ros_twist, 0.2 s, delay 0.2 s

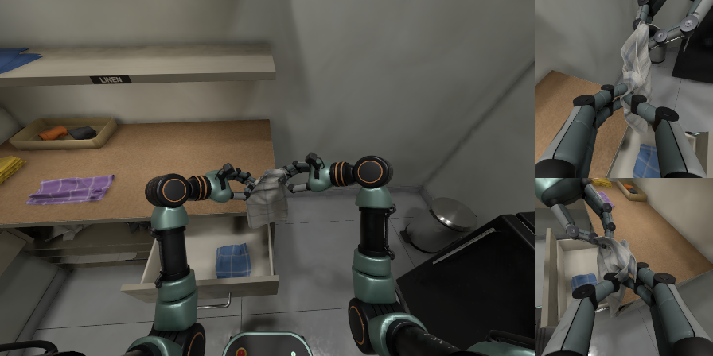R 524 -50 1028, 37 78 -50, 93 -29 24, 0, tips 0 -4 146, 12 6 148, -12 4 147. L 519 51 1010, 53 -67 -52, -85 -45 -28, 0, tips 0 7 146, 12 -3 147, -12 -5 148. Base. Head 0 48. Camera 132 -1 1465, 67 0 -74, 0 -100 0

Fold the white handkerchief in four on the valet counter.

right_twist: {linear: {x: -0.001, y: 0.006, z: 0.001}, angular: {x: 0.00, y: 0.00, z: 0.00}}
right_gripper: {position: 0.000}
right_thumb: {thumb_x: 0.000, thumb_y: 0.000, thumb_z: 0.000}
right_index: {index_x: 0.000, index_y: 0.000, index_z: 0.000}
right_middle: {middle_x: 0.000, middle_y: 0.000, middle_z: 0.000}
left_twist: {linear: {x: -0.001, y: 0.006, z: 0.000}, angular: {x: 0.00, y: 0.00, z: 0.00}}
left_gripper: {position: 0.000}
left_thumb: {thumb_x: 0.000, thumb_y: 0.000, thumb_z: 0.000}
left_index: {index_x: 0.000, index_y: 0.000, index_z: 0.000}
left_middle: {middle_x: 0.000, middle_y: 0.000, middle_z: 0.000}
cmd_vel: {linear: {x: -0.010, y: 0.298}, angular: {z: 0.06}}
head: {pan: 0.00, tilt: 0.00}
